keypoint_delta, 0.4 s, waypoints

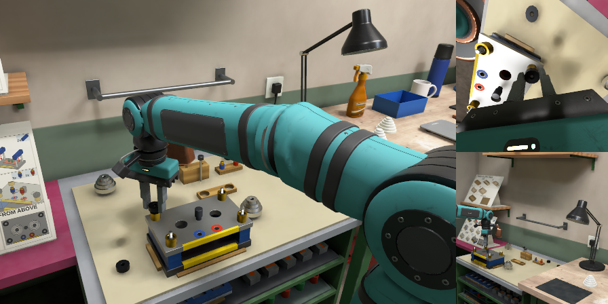R -153 479 658, 0 100 0, -94 0 34, 29. Camera 601, 2 45 89, 100 -4 0

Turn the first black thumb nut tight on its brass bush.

R500500501459500497542500503
